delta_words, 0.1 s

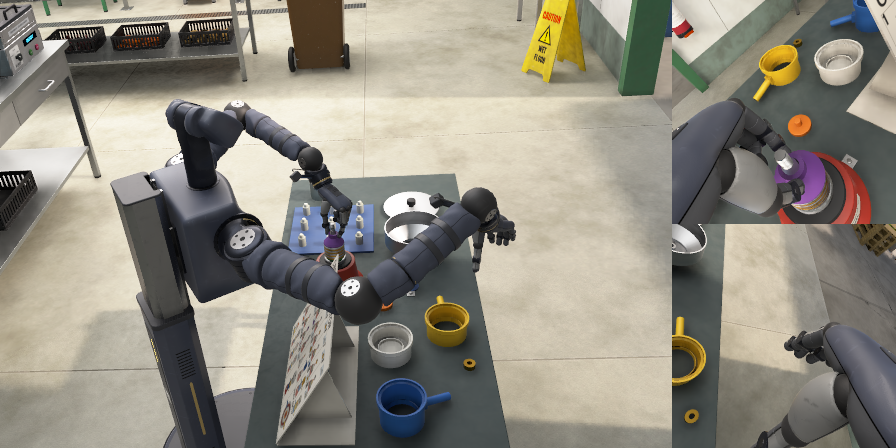R 272 972 1300, 0 100 0, 51 0 86, 96, tips 15 -12 123, 21 106 124, 4 106 125, -13 107 122, -28 104 102. L -90 1148 1680, -13 96 -24, -85 1 52, 14, tips 15 -26 125, 15 -65 126, 7 -45 65, -10 -43 58, -22 -41 52. Base. Camera 1336, -4 55 83, 100 7 0

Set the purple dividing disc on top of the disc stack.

Rt500500500i500500500r500500500 L right 0 open 2t500502500i500498500m500500498r500500499l500500499 B500500500
